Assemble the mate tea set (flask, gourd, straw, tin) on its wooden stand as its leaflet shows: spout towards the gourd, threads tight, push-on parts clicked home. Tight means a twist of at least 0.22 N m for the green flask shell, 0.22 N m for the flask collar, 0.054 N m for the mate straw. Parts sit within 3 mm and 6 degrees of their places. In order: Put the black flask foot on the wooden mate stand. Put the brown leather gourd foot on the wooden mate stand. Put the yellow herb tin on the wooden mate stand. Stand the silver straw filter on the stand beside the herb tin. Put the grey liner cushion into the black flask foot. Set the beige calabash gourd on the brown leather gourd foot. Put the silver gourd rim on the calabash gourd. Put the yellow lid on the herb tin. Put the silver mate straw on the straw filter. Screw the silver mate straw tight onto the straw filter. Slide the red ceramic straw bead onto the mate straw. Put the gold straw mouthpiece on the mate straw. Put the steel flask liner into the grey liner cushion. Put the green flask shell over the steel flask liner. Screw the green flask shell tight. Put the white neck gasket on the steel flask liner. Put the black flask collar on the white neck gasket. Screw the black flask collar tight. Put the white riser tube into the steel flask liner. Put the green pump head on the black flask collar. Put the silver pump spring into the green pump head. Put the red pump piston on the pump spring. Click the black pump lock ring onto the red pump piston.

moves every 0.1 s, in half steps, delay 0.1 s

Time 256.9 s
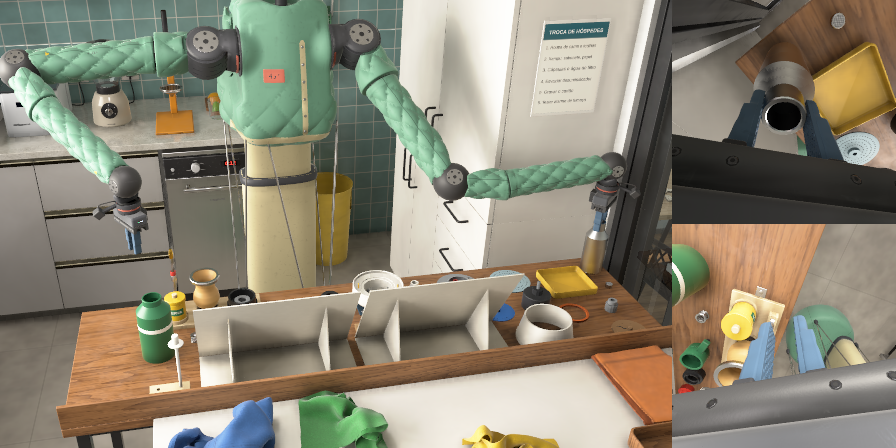C529 R358765692500600500432500573021e271652764 L717779755500600501440500420039e593734750

hold
L498468501498502501500
L498434501498504501500
L501406502500506500500e511472480
L500392500500508500500e513466476
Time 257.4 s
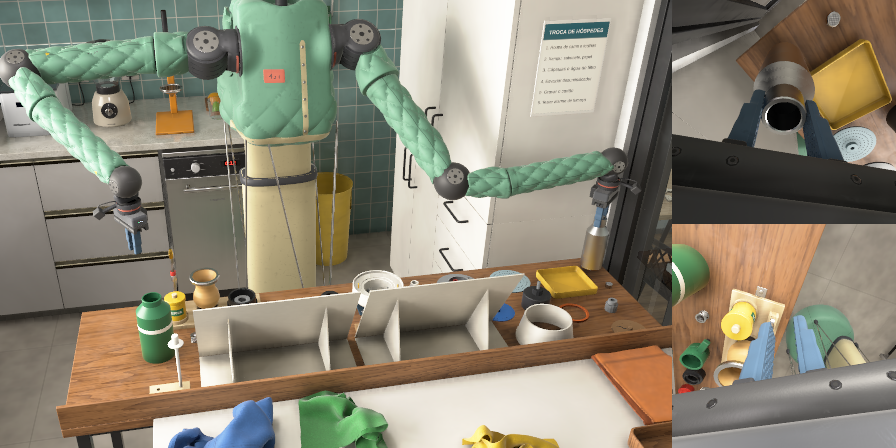C529 R358764692500600500432500573021e271652764 L717771755499600500438500422039e594731748

L497388492500510500500e512460472
L494390485500510500500e508436448
L492398471500510500500e498406421
L489402459500508500500e492388408
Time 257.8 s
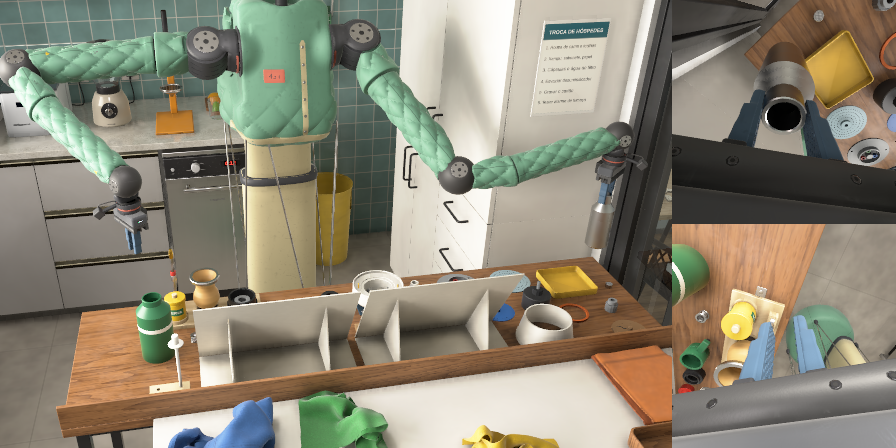C529 R358764692500600500432500573021e271652764 L717748752500600500433500426039e595718737

L484410443500508500500e481384411
L481418431500510500500e476390420
L477430418500510500500e470406433
L476446417500510500500e470440453
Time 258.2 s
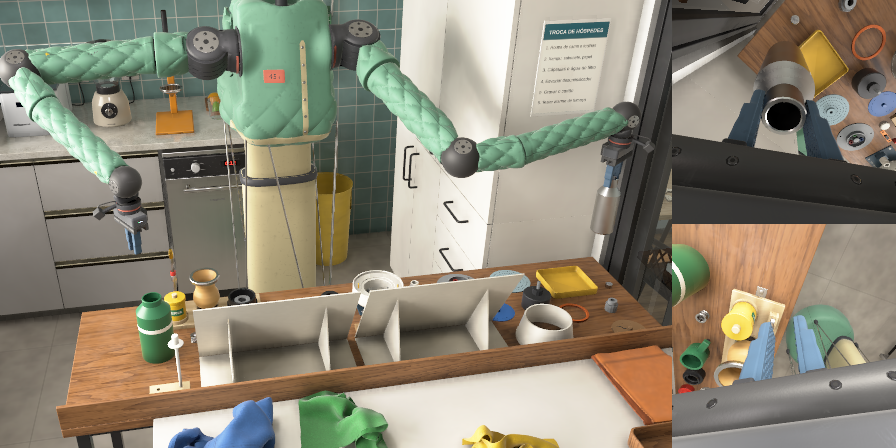C529 R358765692500600500432500573021e271652764 L713730739500600500428500431039e591696721

L475456408500510500500e468462464
L476466402498510501500e471472472
L476474402497508500500e472474473
L475476401499508498500e473476475
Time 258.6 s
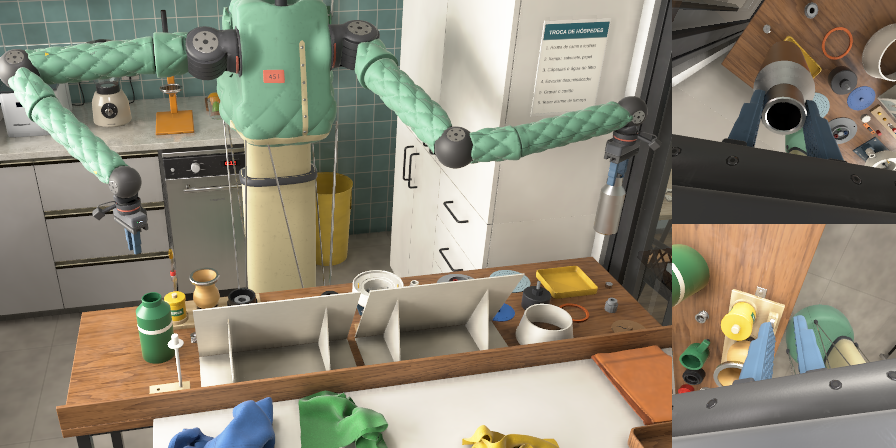C529 R358765692500600500432500573021e271651765 L708722719500600500423500436039e584689714

L474478403500510500500e476478480
L475474401500510500500e480476482
L474476403498510501500e483472483
L474478403498510501500e487472485
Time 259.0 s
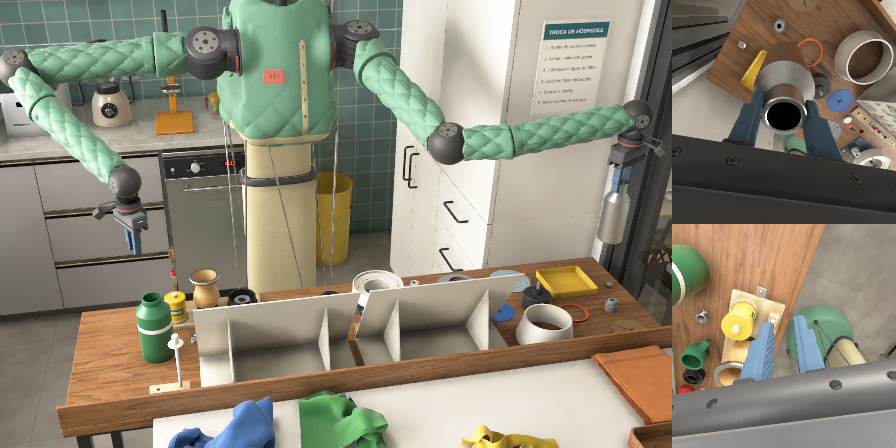C529 R358765692500600500432500573021e271652765 L702718697500600501419500442039e579684709

L476474402500508500500e489470488
L476478402500508500500e493468490
L476480402497510500500
L476482402497510500500
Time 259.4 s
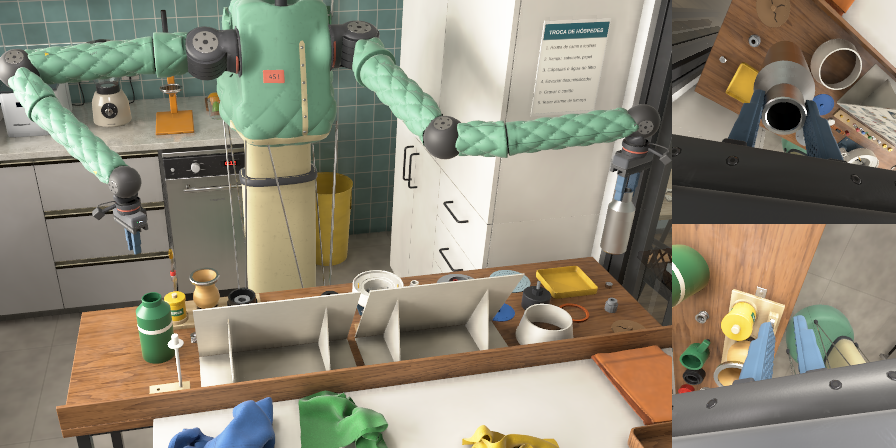C529 R358765692500600500432500573021e271651765 L696713675500600501415500447039e576677706

L476490402500510500500
L476498402500508500500
L478518416498508501500
L481534428498508501500
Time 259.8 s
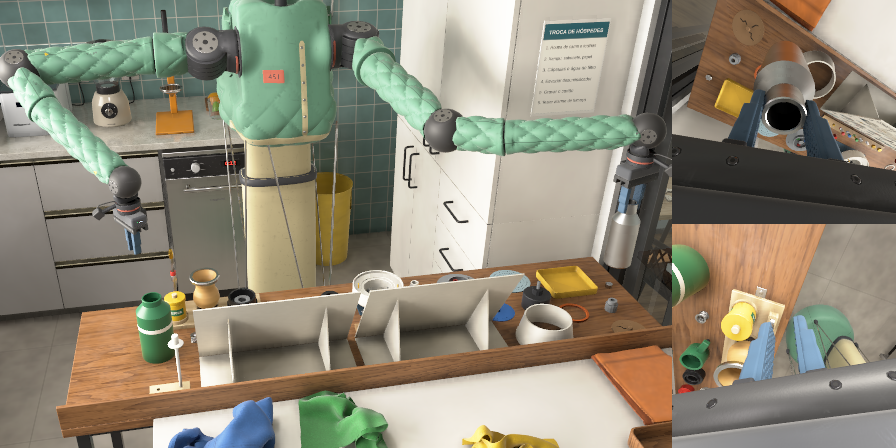C529 R358765692500600500432500573021e271651765 L691712653500600501412500453039e578673706

L489542456497506500500
L495540482497504500500e519508509
L499526498e515500507
L500506503500502500500e517496507
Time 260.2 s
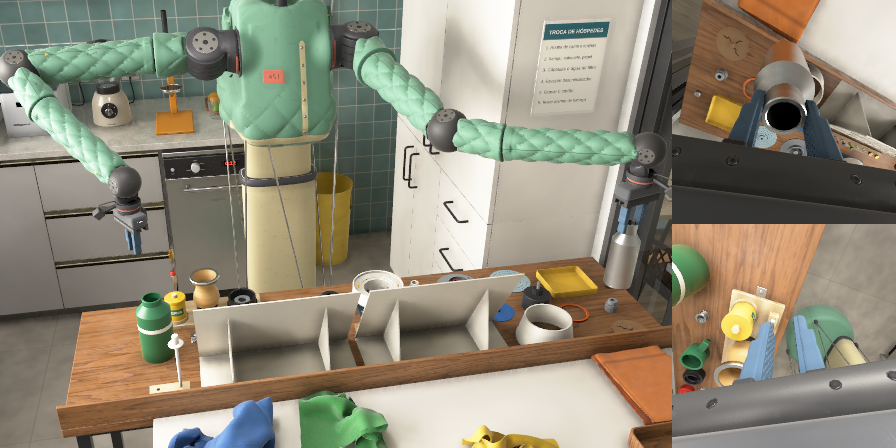C529 R358765692500600500432500573021e271651765 L689722644500600500410500457039e578674707

hold
hold
hold
hold
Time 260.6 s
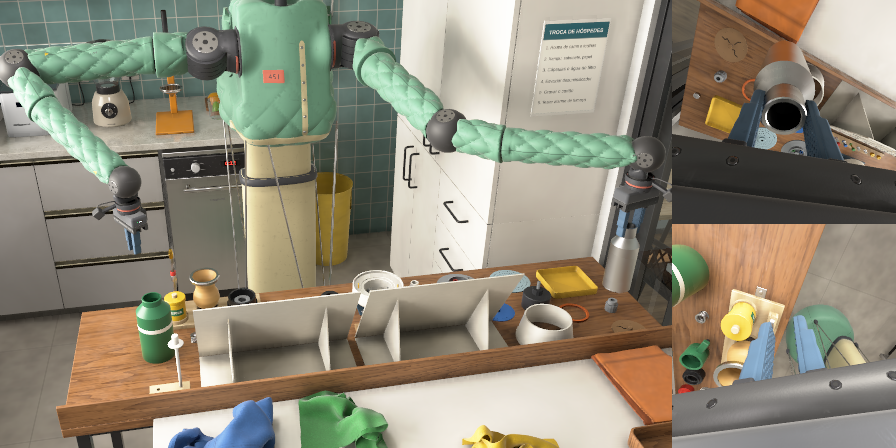C529 R358765692500600500432500573021e271651765 L688722644500600500410500457039e579674707

L503498505
hold
hold
hold
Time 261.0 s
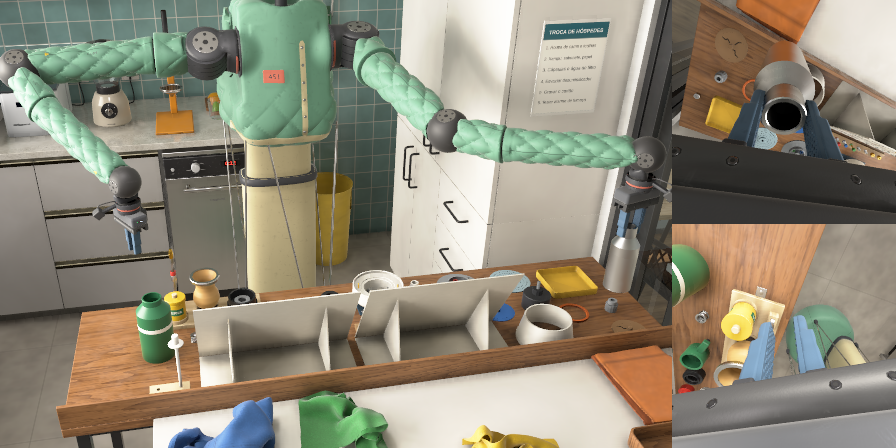C529 R358765692500600500432500573021e271651765 L689722644500600500410500457039e579674707

hold
L501492502
L500488497
L499480491e527490511
L497474485500502500500e534492513
L495468482500504500500e535492515
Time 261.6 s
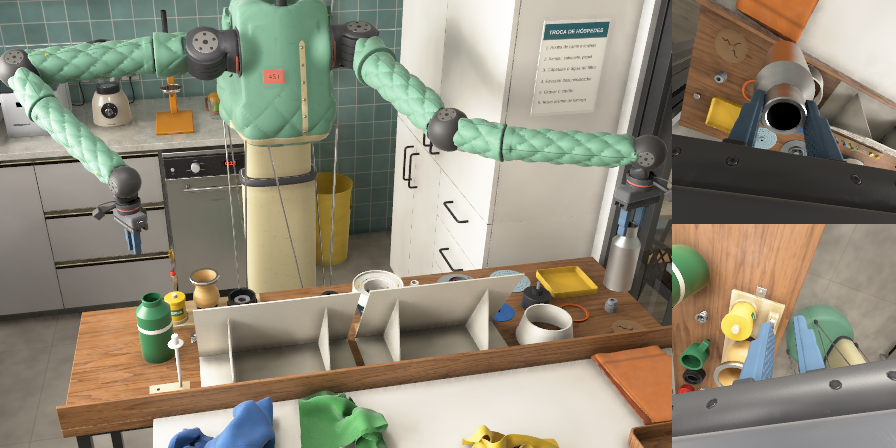C529 R358765692500600500432500573021e271651765 L688719642500600500409500458039e580673708

L493464476500504500500e536484516
L488458469500504500500e539478517
L481452462498506501500e538470515
L476450458498508501500e538464515
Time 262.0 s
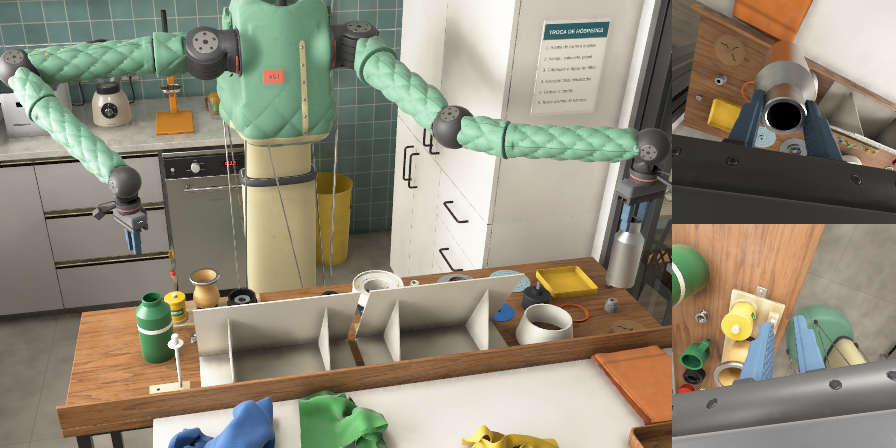C529 R358765692500600500432500573021e271651765 L686712635500600500408500461039e584671709

L469448456500508500500e538460515
L460448450500510500500e538454515
L452450446498512501500e534446513
L445452446498514501500e528438509
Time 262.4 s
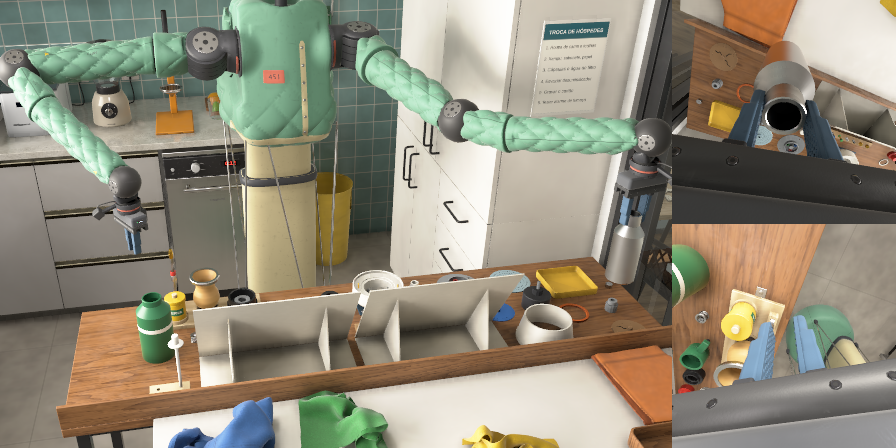C529 R358765692500600500432500573021e271651765 L678701624500600501406500467039e587665710

L436456443500514500500e523436506
Re504514485 L427462444500516500500e518432505
L417468444498518501500e511426502
L411472445498518501500e500418497
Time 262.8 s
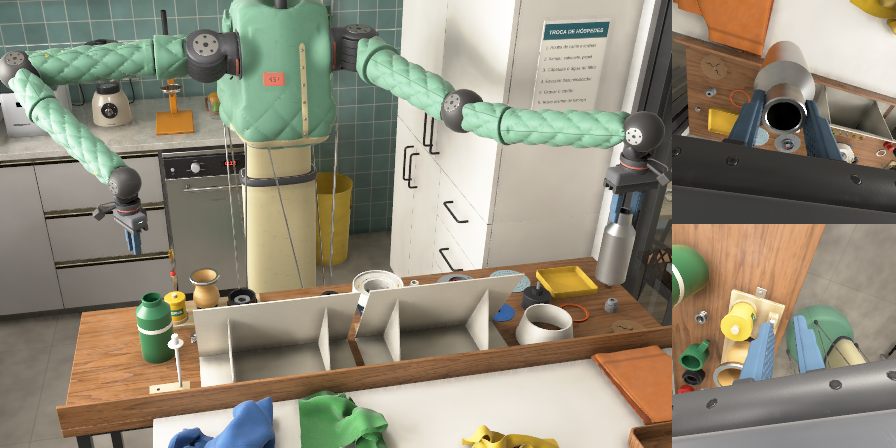C529 R358764692500600500432500573021e271651765 L664693610500600501402500478039e587657709

Re504516485 L405488452500518500500e493430493
L399492453500520500500e481448487
Re504512485 L393498458498520501500e465476481
L384510464498520501500e452508477
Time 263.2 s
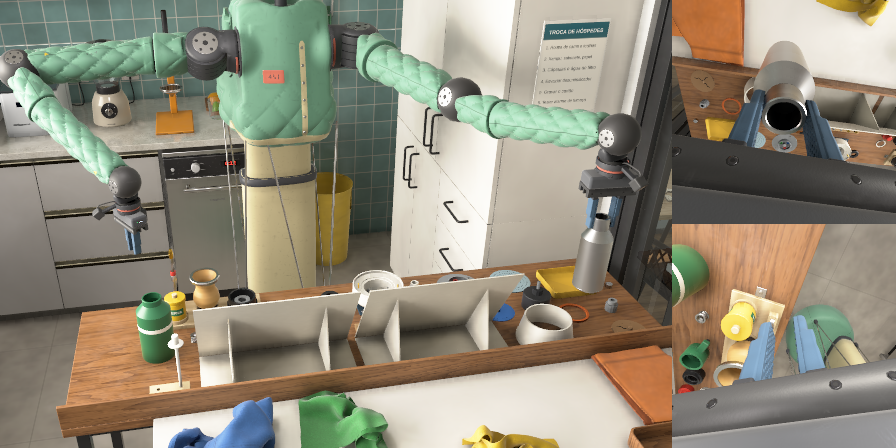C529 R358765692500600500432500573021e271651765 L644691596500600501400500492039e581653706

L381518466498522501500e450524481
L385528471500522500500e454524483
L388534476500520500500e460524489
L391538481498518501500e467526494
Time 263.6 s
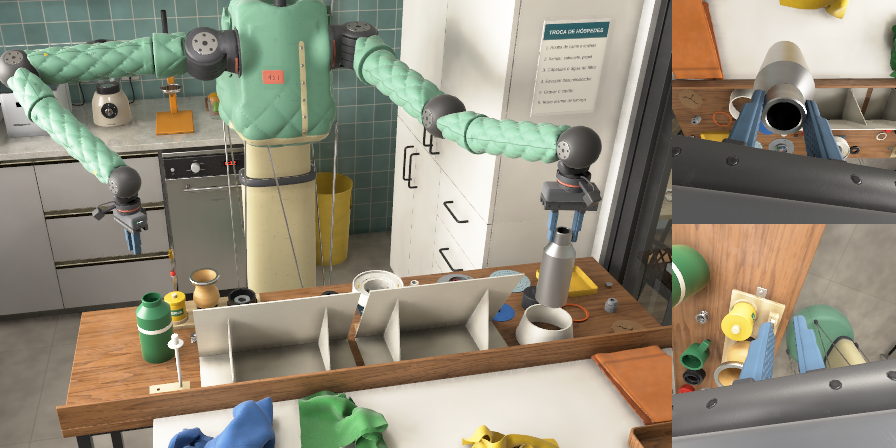C529 R358765692500600500432500573021e271652765 L620697586500600501400500508039e572669703

L400540487498518501500e471520496
L408548494498518501500e475524493
L414546496498516501500e481522497
L421546499500512500500e479516498
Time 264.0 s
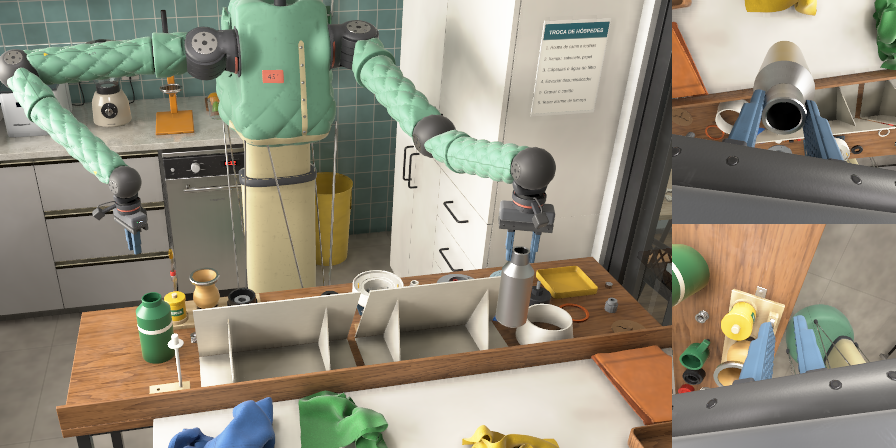C529 R358765692500600500432500573021e271651765 L598707583500600500402500521039e569682704

L431544502500510500500e481512497
L440538505500510503500e483510497
L452532509500508503500e486506498
L461526507500506500500e485498496
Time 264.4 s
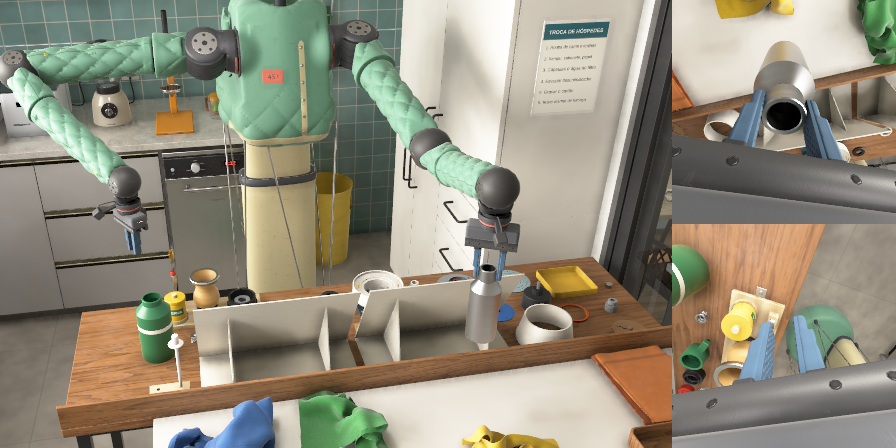C529 R358765692500600500432500573021e271651765 L583717582500600500404500529039e569690707

L471520508500506500500e485494493
L480512507e484490491
L489506505498502501500e485486489
hold
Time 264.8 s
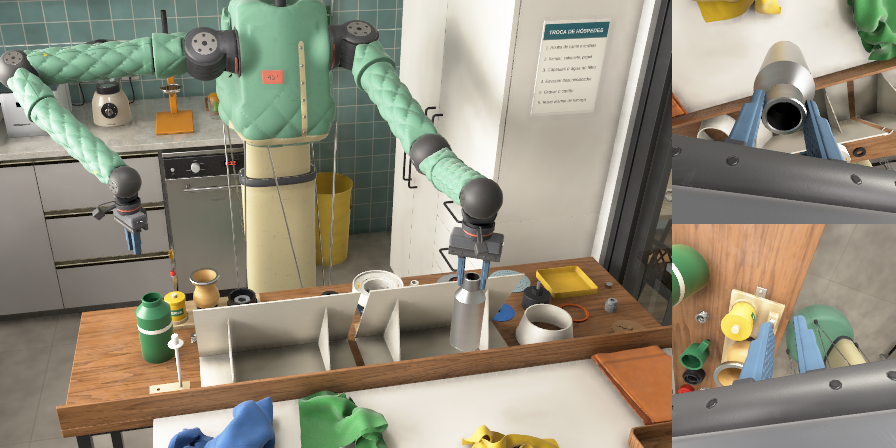C529 R358765692500600500432500573021e271651765 L577722583500600500405500532039e569693708

hold
hold
hold
Le496468488
Le510460490
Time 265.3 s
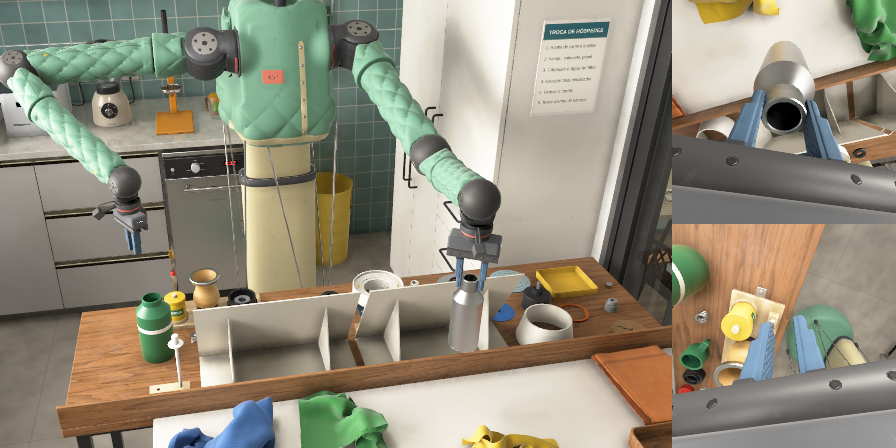C529 R358765692500600500432500573021e271651765 L577722583500600500405500532039e570693708

L503494505e518452490
Le515452490
Le512450489
Le506452488
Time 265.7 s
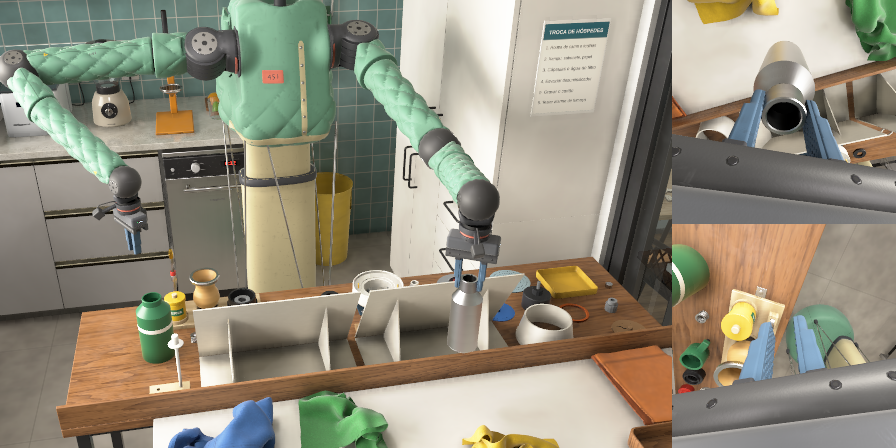C529 R358765692500600500432500573021e271651765 L577722583500600500405500532039e578687710

Le504450488
Le500452486
Le499450484
L501494504e495450482
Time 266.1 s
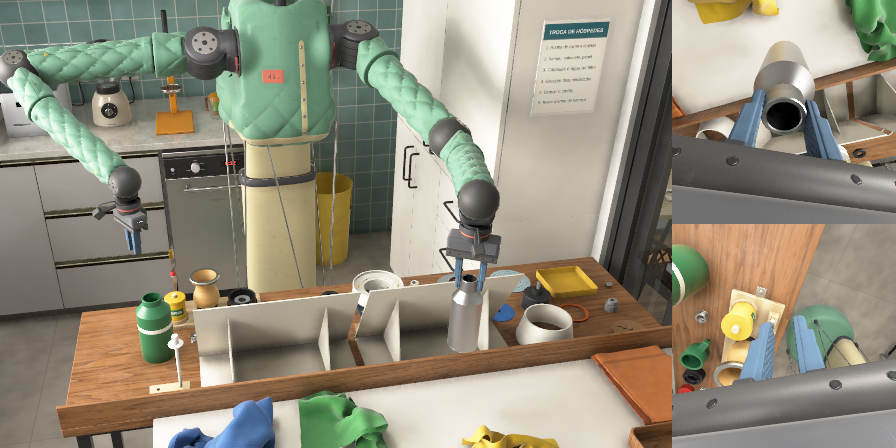C529 R358765692500600500432500573021e271651765 L577722583500600500405500532039e584679711

Le491452484
Le487454482
hold
hold
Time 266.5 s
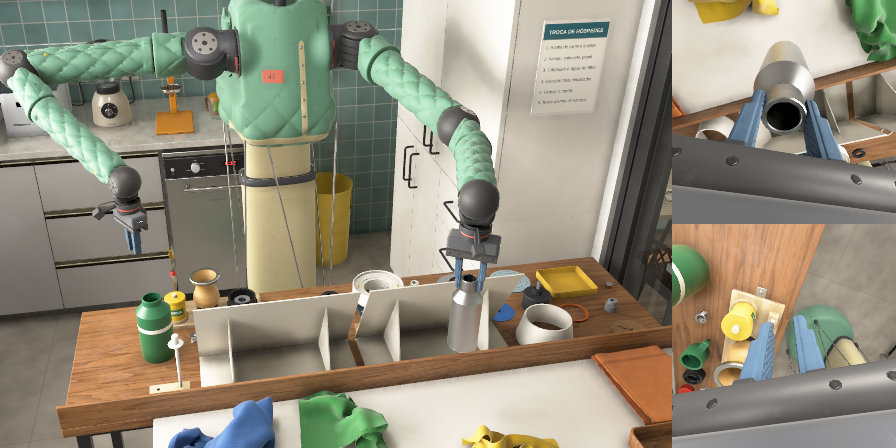C529 R358765692500600500432500573021e271651765 L577722583500600500405500532039e587671711

hold
hold
L500462507e477476482
L497426509e483460483
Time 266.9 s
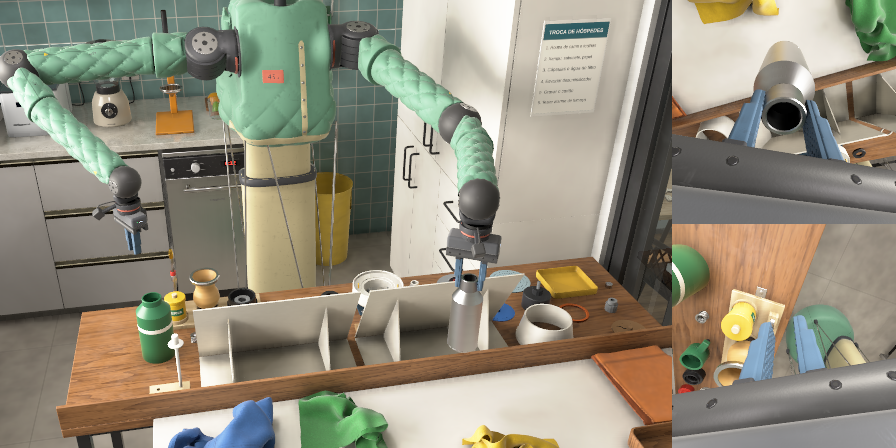C529 R358765692500600500432500573021e271651765 L576720583500600500405500532039e588670711

L484400519e491458487
L467402533e499464491
L447414547
L432436560
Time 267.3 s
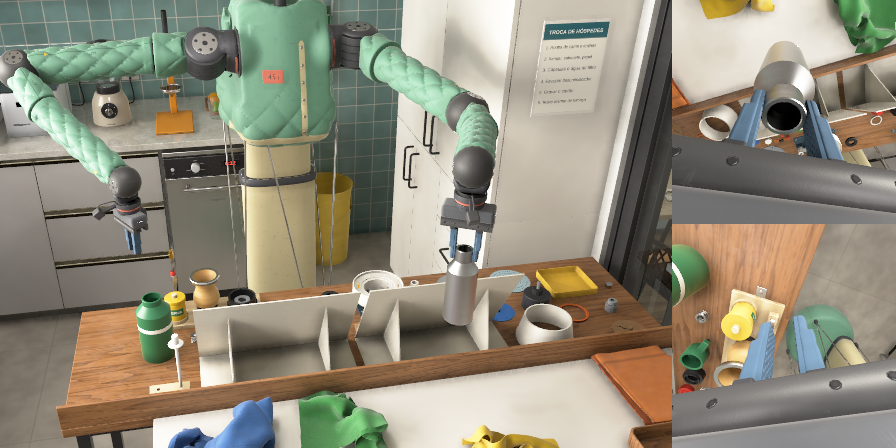C529 R358765692500600500432500573021e271651765 L570701589501600500405501532039e594663714

L418466567
L417486570
L414504572
L414512572e501528504
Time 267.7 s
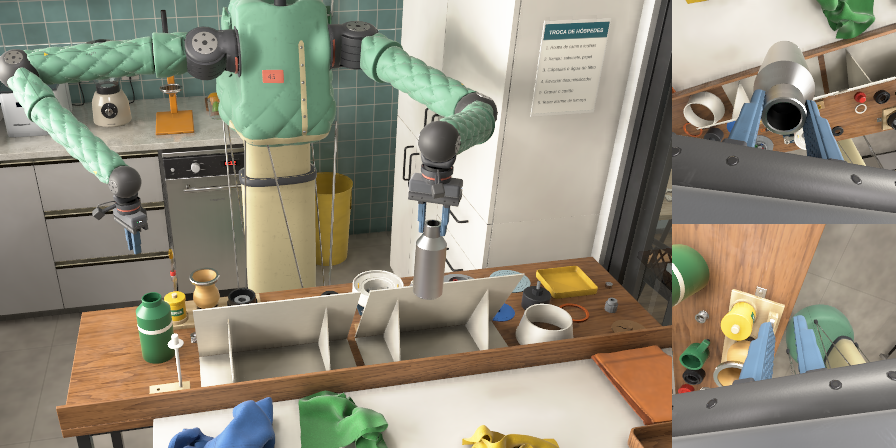C529 R358765692500600500432500573021e271651765 L552697603501600499405501532039e600668719

L412516573503500500500
L414514572e496514501
L412518573e500498500
L414518572501498502500e496502498
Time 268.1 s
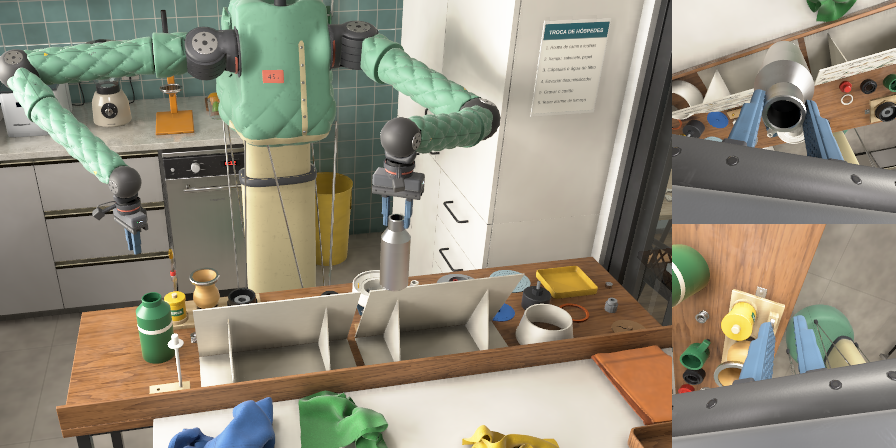C529 R358765692500600500432500573021e271651764 L533701618501600500405501532039e603671721

L411518575
L412518573
L411518572e484496487
L411518572e480488482
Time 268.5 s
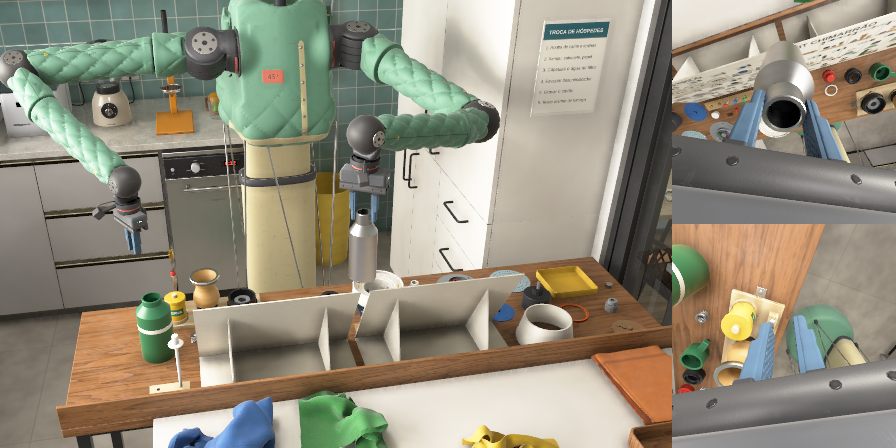C529 R358765692500600500432500573021e271651764 L514706633500600501405500531038e602673721

L414514572e476504483
L413520575e466522480
L414516572
L414516572
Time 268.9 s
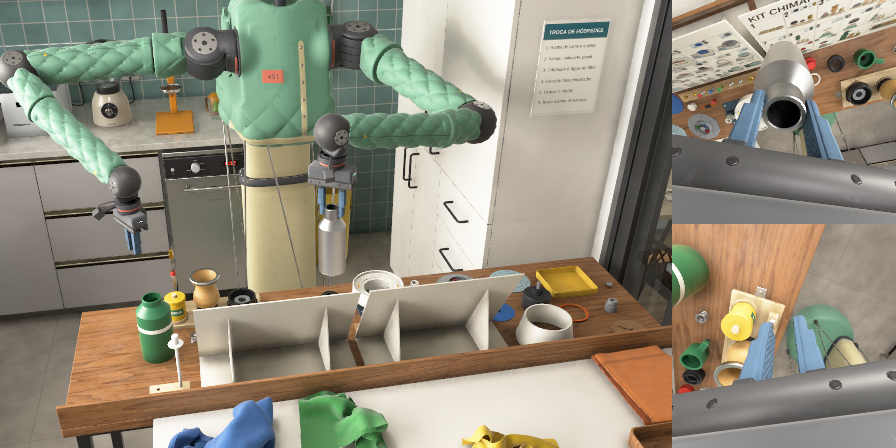C529 R358765692500600500432500573021e271652764 L495710648501600501405500531038e598675719

L416516571
L414516572
L414516572e449514472
L414516572e453482467
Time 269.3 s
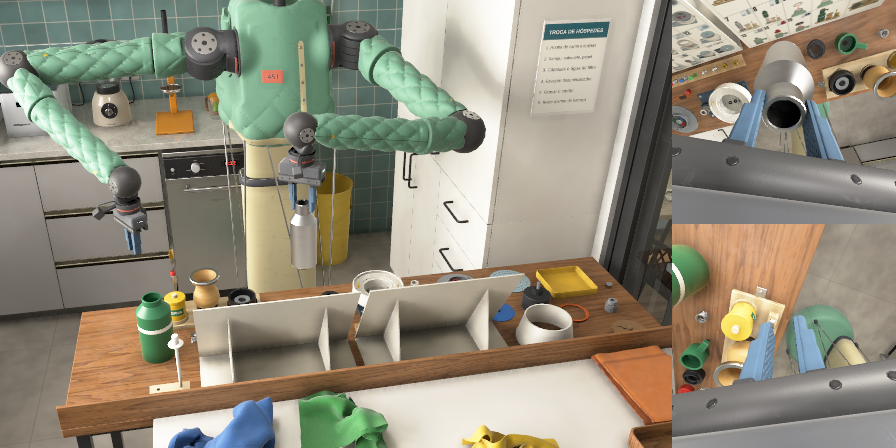C529 R358765692500600500432500573021e271652764 L477714662501600501405500531038e590679714

L415514574500498500500e449480465
L415516574e437500466
L414518572
L416524571
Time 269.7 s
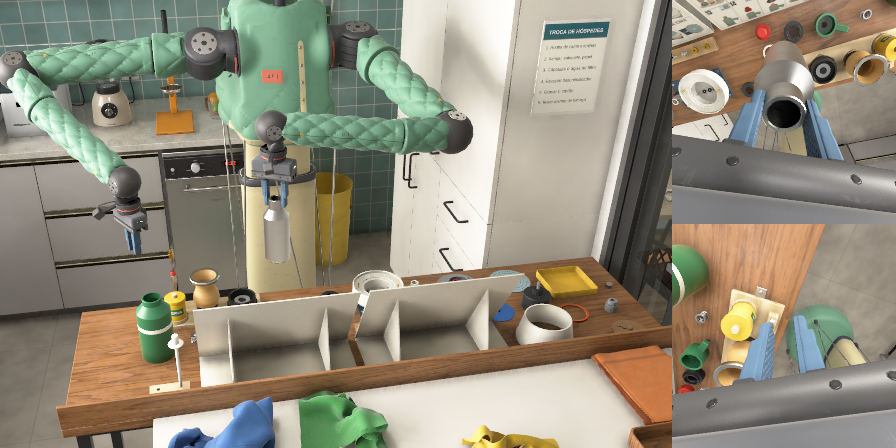C529 R358765692500600500432500573021e271652764 L458718677501600501405501530038e579678708

L419536569
L424548565
L432562560
L442574553
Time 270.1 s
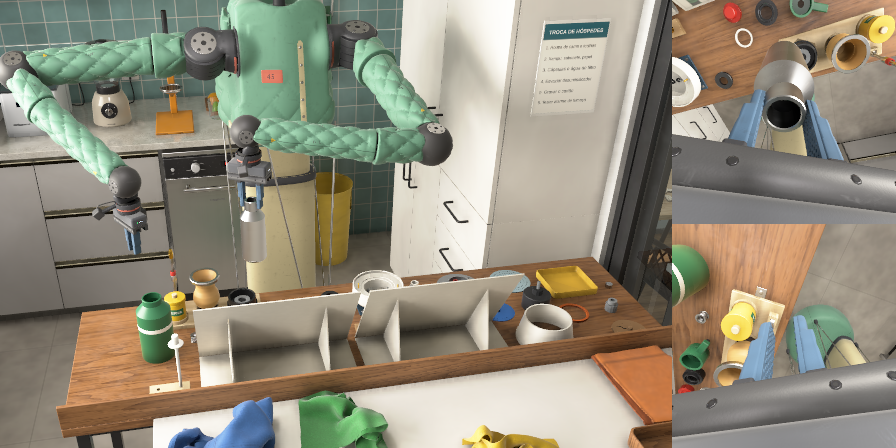C529 R358765692500600500432500573021e271652764 L441729690501600501405501530038e565687705

L457586540
L467598533503500500500e461556507
L480600521e474552511
L489594512e480548514
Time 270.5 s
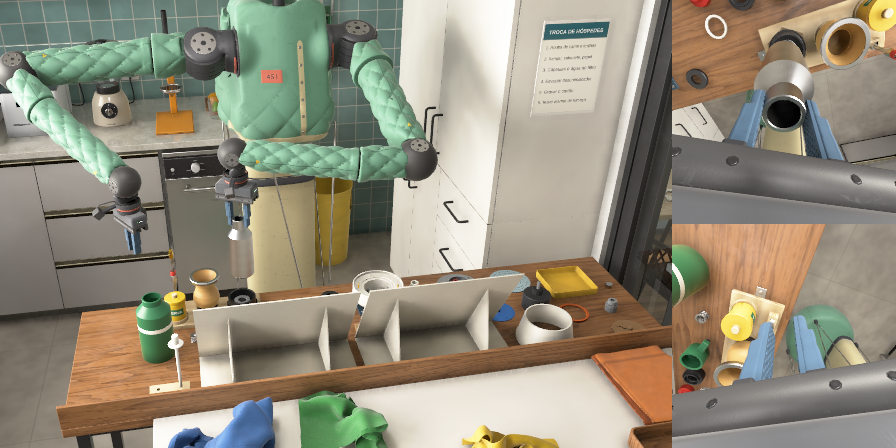C529 R358765692500600500432500573021e271652764 L433750696501600502405500530038e559698706

L496580508e486542515
L501554504e490528510
L502526503e493514505
hold
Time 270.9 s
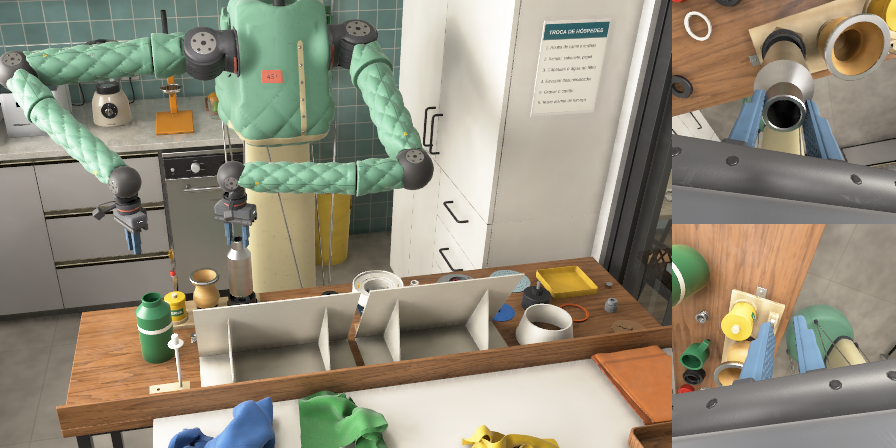C529 R358765692500600500432500573021e271652764 L432764697501600502405500530038e558705709

hold
L502496503
hold
L502494499
L500492497498498501500
hold
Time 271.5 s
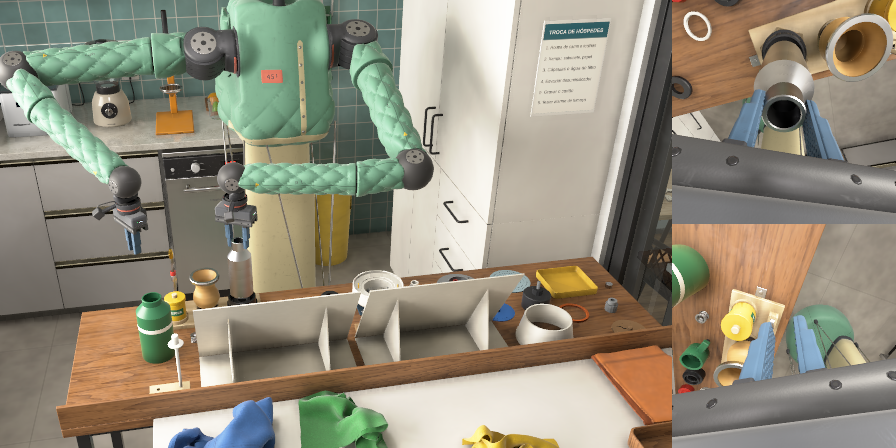C529 R358765692500600500432500573021e271652764 L432763697501600502405500530038e558705709

hold
L502496503
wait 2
L502502503
L502510503
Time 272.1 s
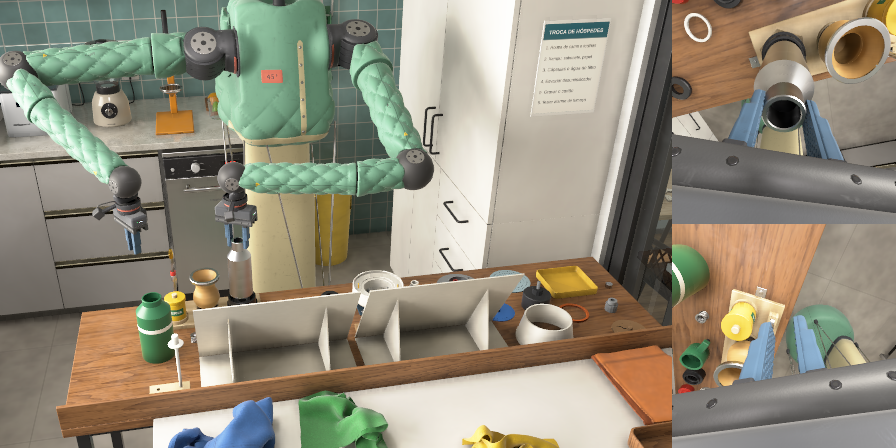C529 R358765692500600500432500573021e271652764 L432763697500600501404500530038e558705709

L502514503
L501516502
L501516502
L500512503
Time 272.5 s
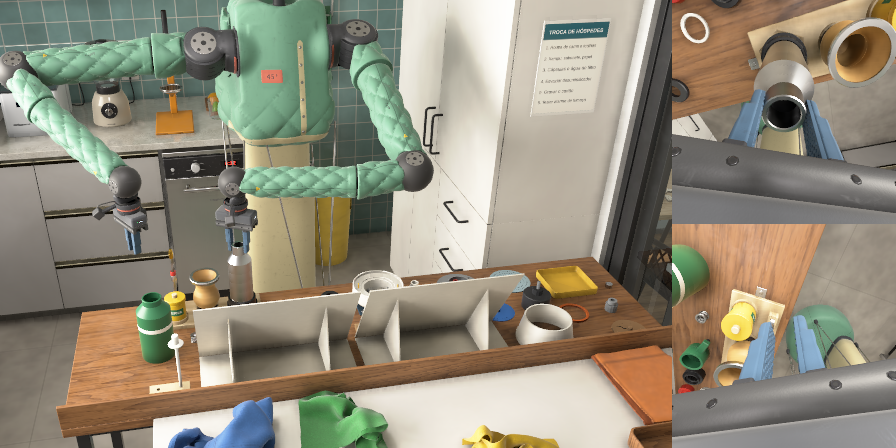C529 R358765692500600500432500573021e271652764 L432768696500600501404500530038e558707710

L501504504
L502498503
hold
hold
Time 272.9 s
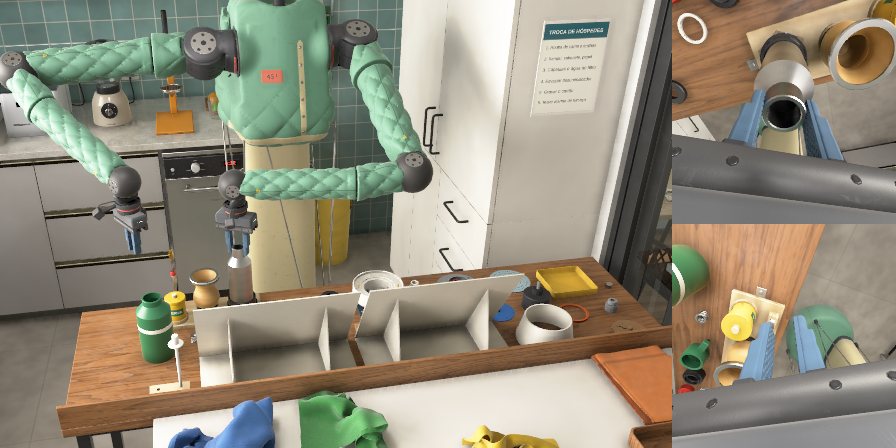C529 R358765692500600500432500573021e271652764 L432769697500600501404500530038e558708710

L502498503500502500510
hold
hold
hold
hold
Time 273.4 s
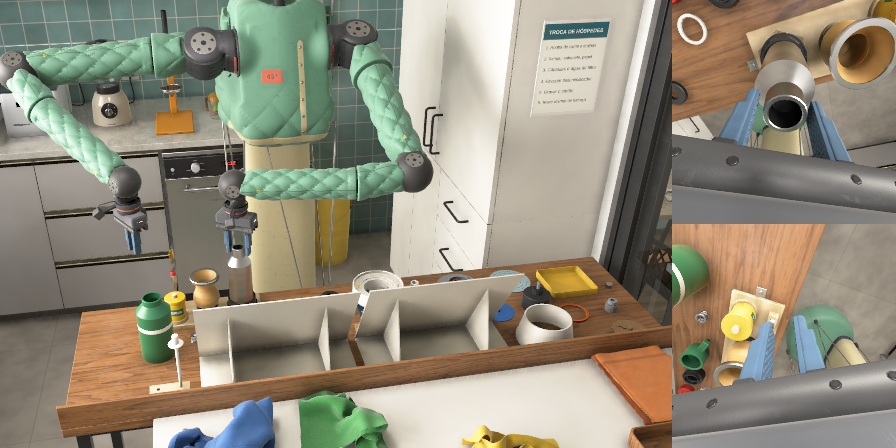C529 R358765692500600500432500573021e271652764 L432769697500600501405500530048e558707710

hold
hold
hold
L501496502
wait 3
R510482483500482500500 L501470502
R520470459500464500500 L503444498
R532474434500448500500 L514436475
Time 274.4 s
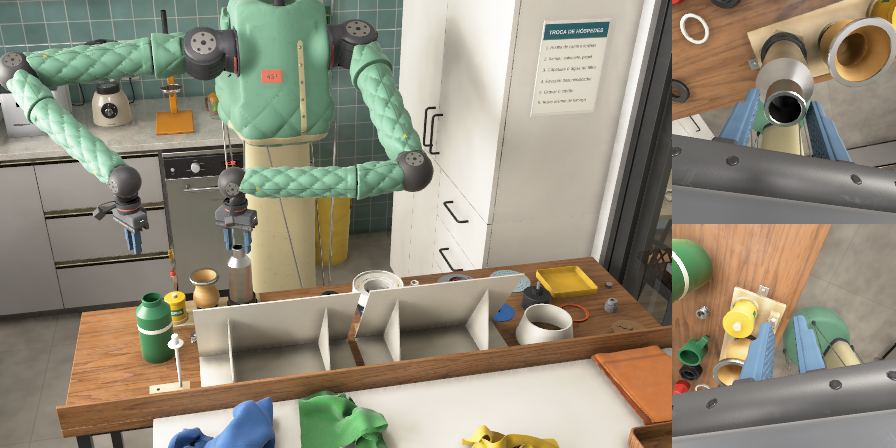C529 R360762688500600500423500564021e272654762 L432763696500600501405500530048e558705709

R541484415500440500540e528550424 L529448451e512460486
R545494410501436502540 L539456426e518458487
R546496402498430501540 L544462416e520462491
R546502405500432500534 L549466410497498500500
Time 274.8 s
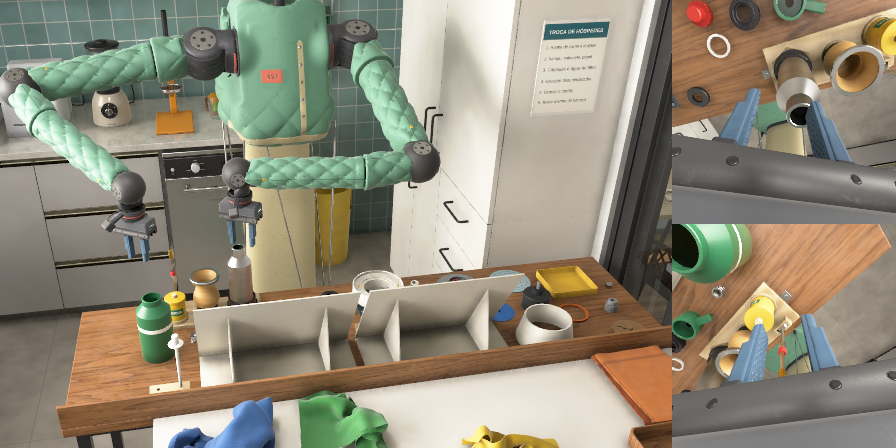C529 R368761669500600501403500523058e278663747 L440754682500600501405500530048e563697707

R544504409500434500500 L551466408
R542510417498436501500 L549470410
R538516425497442500500e549540427 L549472410
R527520444500454500500e539530444 L549472410
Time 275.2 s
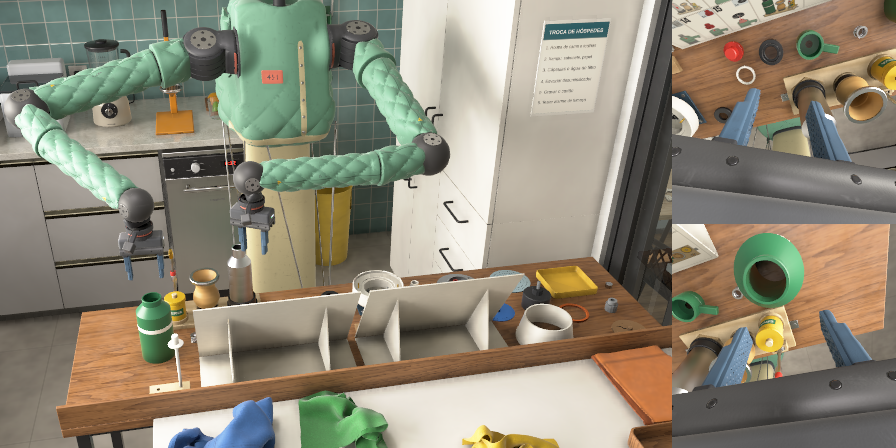C529 R377763650500600501403500477070e287672732 L450748661500600501405500530048e568690707

R518522466500466500500e530526459 L550472407
R508514487498482501500e518518477 L550474407
Re509510489 L549474410
R500496503 L551472408
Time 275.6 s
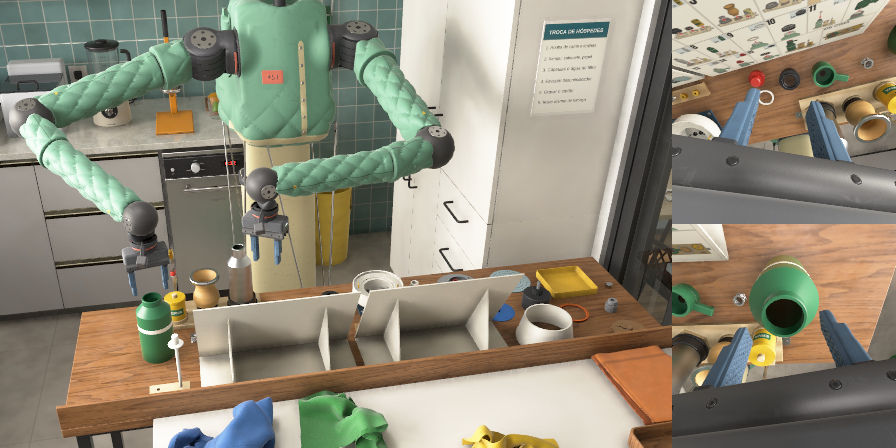C529 R379767645500600501408500461070e290674727 L461743640500600501404500530048e570684705

L549474410e480476485
L550476407e474476484
L548478405e470478485
L548484408
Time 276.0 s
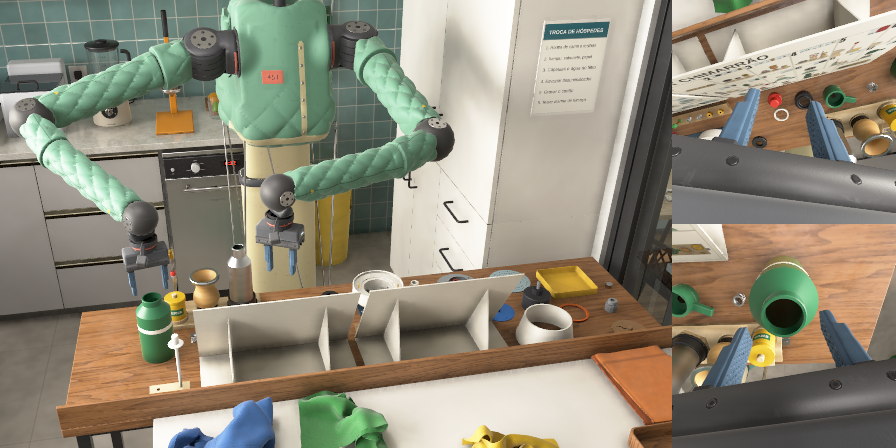C529 R379767645499600500408500461070e290675727 L471738620500600501404500530048e568679703

L547488414497500500500
L537502438
L522510462
L511508485
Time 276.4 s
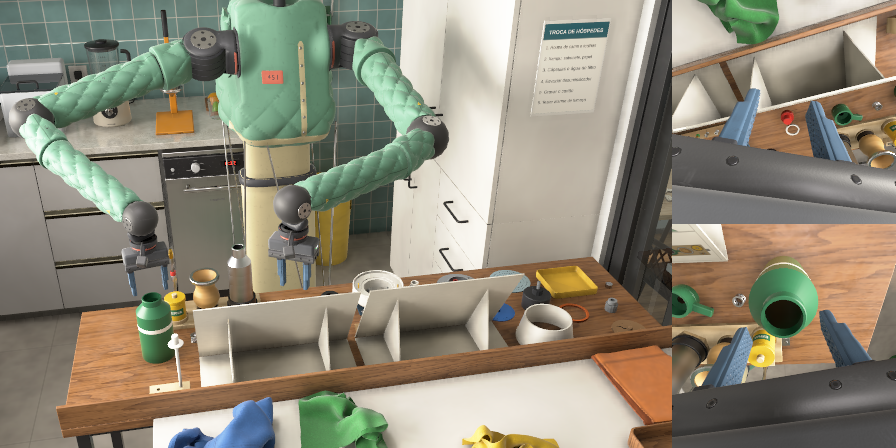C529 R379767645499600500408500461070e290675728 L478739605500600500404500530048e564677701

L505500497
hold
hold
R502514503499500498500
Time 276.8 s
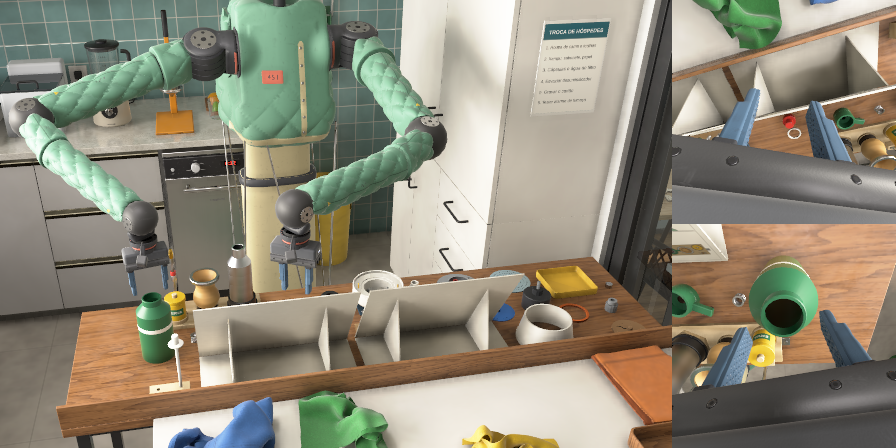C529 R379767645499600500408500461070e290674728 L479739605500600500405500530048e563677701

R503530500
R501534502
R501526502
R502520503
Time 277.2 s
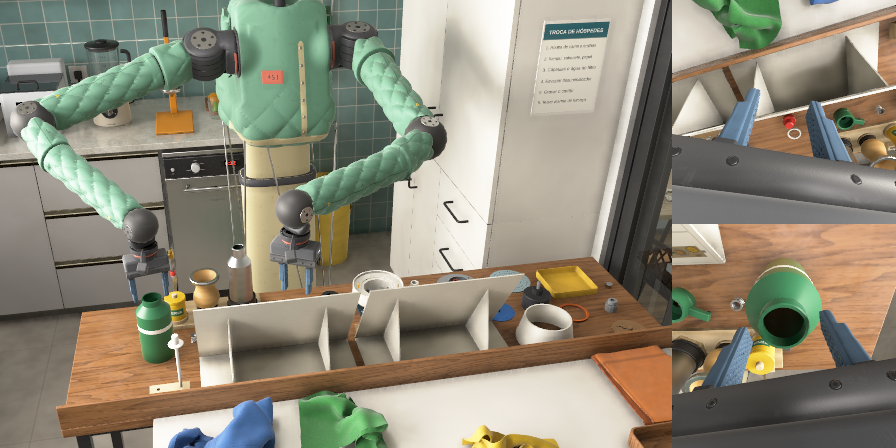C529 R379774645500600500408500461070e291677727 L479739604500600500405500530048e563677701

R503514505
hold
hold
R501496502500500500470
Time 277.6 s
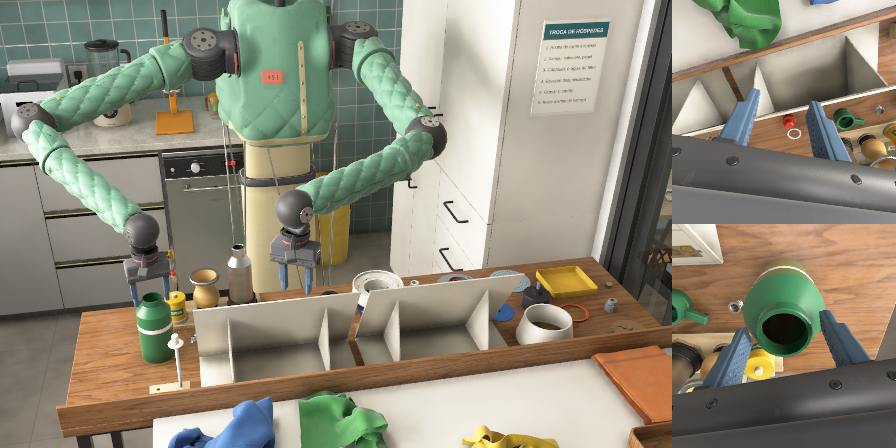C529 R379776645500600500408500461070e291678727 L479739605500600500404501530048e563677701

hold
hold
hold
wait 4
R503466505500490500500
